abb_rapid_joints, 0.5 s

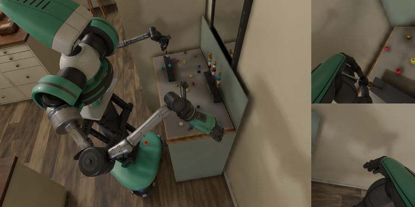R joints 70 41 -57 95 -131 83 -136, 578 -173 1158, 0 0 -100, 100 0 0, 96, tips 15 -12 123, 21 106 124, 4 106 125, -13 107 122, -28 104 102. L joints -34 30 42 115 12 -79 58, 238 608 949, 1 1 -100, -23 -97 -2, 11, tips 17 -27 106, 18 -63 108, 6 -44 69, -10 -41 61, -22 -40 55. Torso joints 394. Base. Camera 580 -575 1865, -25 57 -78, 96 23 -14
T_ROB_R: MoveAbsJ [70.1,41.4,-57.1,95.3,-130.6,83.1,-136.2], vmax, fine, tool0;
T_ROB_R: g_MoveTo 96.0;
T_ROB_R: Set_thumb [14.9,-12.0,123.1];
T_ROB_R: Set_index [21.1,105.6,124.2];
T_ROB_R: Set_middle [3.9,106.3,125.3];
T_ROB_R: Set_ring [-12.5,106.7,121.6];
T_ROB_R: Set_little [-28.2,104.4,102.2];
T_ROB_L: MoveAbsJ [-33.7,29.6,42.3,115.4,12.1,-79.2,58.4], vmax, fine, tool0;
T_ROB_L: g_MoveTo 11.4;
T_ROB_L: Set_thumb [17.0,-26.8,106.5];
T_ROB_L: Set_index [17.7,-62.8,108.3];
T_ROB_L: Set_middle [6.4,-43.7,69.0];
T_ROB_L: Set_ring [-9.7,-40.8,61.5];
T_ROB_L: Set_little [-21.6,-40.0,55.3];
Set_torso [393.6];
Set_base [0.0,0.0,0.0];

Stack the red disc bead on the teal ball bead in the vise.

T_ROB_L: MoveAbsJ [-33.0,33.9,49.6,122.0,18.4,-90.5,55.7], vmax, fine, tool0;
T_ROB_L: g_MoveTo 21.8;
T_ROB_L: Set_thumb [16.0,-20.3,106.5];
T_ROB_L: Set_index [16.7,-71.4,107.7];
T_ROB_L: Set_middle [6.4,-43.7,70.3];
T_ROB_L: Set_ring [-9.7,-39.7,63.3];
T_ROB_L: Set_little [-21.6,-39.9,56.9];
Set_base [0.1,0.0,0.0];
